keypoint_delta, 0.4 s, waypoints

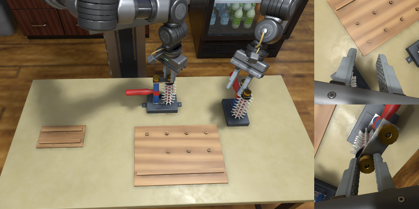R 59 730 688, 0 100 0, -73 0 69, 23. L 280 673 583, -34 86 -37, -73 0 68, 32. Base. Camera 1672, 1 80 60, 100 -2 0

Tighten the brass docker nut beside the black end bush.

R501501501469500512534500493 L501500500498500501497500499 B500500500
